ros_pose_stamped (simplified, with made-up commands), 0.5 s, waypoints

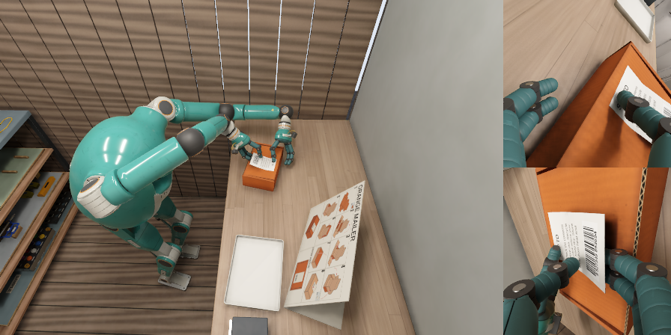R 488 232 93, 67 -4 -74, -74 7 -67, 13, tips 0 -17 145, 12 13 146, -12 14 146. L 599 254 63, 3 -81 -59, -76 -40 51, 65, tips 0 42 146, 12 -39 147, -12 -40 147. Base. Camera 628 -643 1030, -12 65 -75, 98 18 -1
right_pose: {position: {x: 0.4879, y: 0.2318, z: 0.0927}, orientation: {x: -0.631, y: 0.688, z: -0.258, w: 0.249}}
right_gripper: {position: 0.0133}
right_thumb: {thumb_x: 0.0000, thumb_y: -0.0171, thumb_z: 0.1454}
right_index: {index_x: 0.0115, index_y: 0.0130, index_z: 0.1458}
right_middle: {middle_x: -0.0115, middle_y: 0.0136, middle_z: 0.1460}
left_pose: {position: {x: 0.5987, y: 0.2536, z: 0.0628}, orientation: {x: 0.812, y: -0.366, z: 0.201, w: 0.408}}
left_gripper: {position: 0.0645}
left_thumb: {thumb_x: 0.0000, thumb_y: 0.0418, thumb_z: 0.1458}
left_index: {index_x: 0.0115, index_y: -0.0394, index_z: 0.1469}
left_middle: {middle_x: -0.0115, middle_y: -0.0401, middle_z: 0.1467}
base: {forward: 0.0000, left: 0.0000, turn_left: 0.000}

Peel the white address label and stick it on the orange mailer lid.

right_pose: {position: {x: 0.5031, y: 0.1984, z: 0.0905}, orientation: {x: -0.632, y: 0.688, z: -0.257, w: 0.246}}
right_gripper: {position: 0.0188}
right_thumb: {thumb_x: 0.0000, thumb_y: -0.0172, thumb_z: 0.1451}
right_index: {index_x: 0.0115, index_y: 0.0203, index_z: 0.1477}
right_middle: {middle_x: -0.0115, middle_y: 0.0183, middle_z: 0.1473}
left_pose: {position: {x: 0.5982, y: 0.2528, z: 0.0594}, orientation: {x: 0.813, y: -0.368, z: 0.201, w: 0.405}}
left_gripper: {position: 0.0632}
left_thumb: {thumb_x: 0.0000, thumb_y: 0.0396, thumb_z: 0.1459}
left_index: {index_x: 0.0115, index_y: -0.0398, index_z: 0.1469}
left_middle: {middle_x: -0.0115, middle_y: -0.0405, middle_z: 0.1467}
base: {forward: -0.0001, left: -0.0001, turn_left: 0.000}
